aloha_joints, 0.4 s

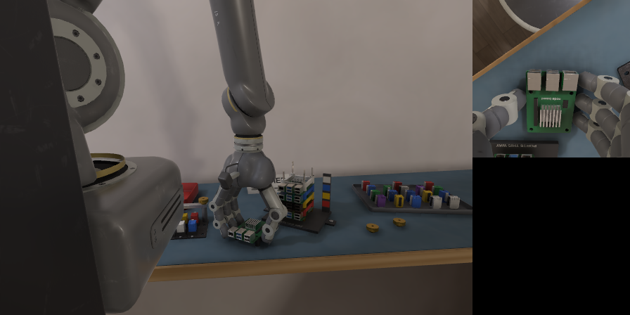R joints 38 25 2 140 -3 18 -101, 334 -189 29, 0 3 -100, 51 86 3, 63, tips 0 -45 176, 30 42 178, 0 42 178, -30 42 178. Torso joints 758. Base. Camera -194 -197 310, 97 5 -23, 5 -100 -4
[0.662, 0.434, 0.041, 2.452, -0.051, 0.313, -1.768, 0.42, 0.000, -0.045, 0.176, 0.030, 0.042, 0.178, 0.000, 0.042, 0.178, -0.030, 0.042, 0.178, 0.758, 0.000, 0.000, 0.000]

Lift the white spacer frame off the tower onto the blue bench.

[0.667, 0.318, 0.046, 2.450, -0.088, 0.449, -1.800, 0.51, 0.000, -0.052, 0.176, 0.030, 0.049, 0.178, 0.000, 0.049, 0.178, -0.030, 0.049, 0.178, 0.758, 0.000, 0.000, 0.000]
